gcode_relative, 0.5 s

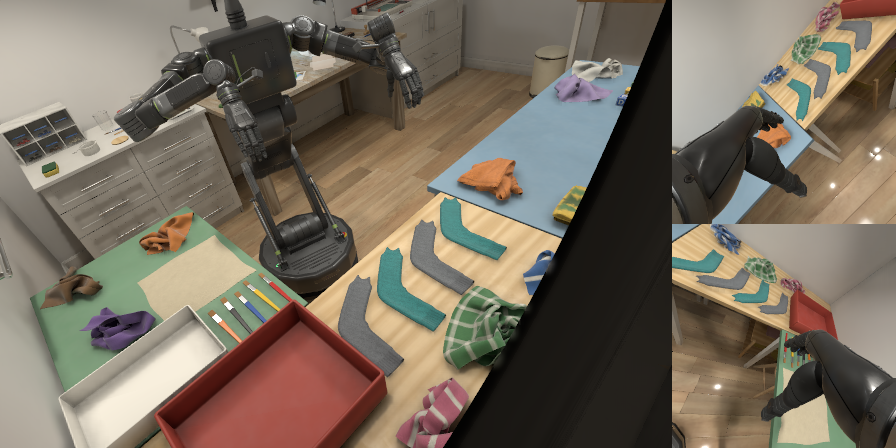R 478 -159 1097, -1 0 -100, 100 0 -1, 96, tips 15 -12 123, 21 106 124, 4 106 125, -13 107 122, -28 104 102. L 508 329 1087, 0 0 -100, -100 0 0, 96, tips 15 12 123, 21 -106 124, 4 -106 125, -13 -107 122, -28 -104 102. Base. Camera 1536 -328 1619, -73 25 -64, 45 88 -17

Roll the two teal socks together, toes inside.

T1 G91 G1 X-2.0 Y0.3 Z0.9 A0.0 B-0.2 C0.0 S96.0
T2 G91 G1 X-2.0 Y0.4 Z0.8
M100 (base) 36.6 -4.9 1.3
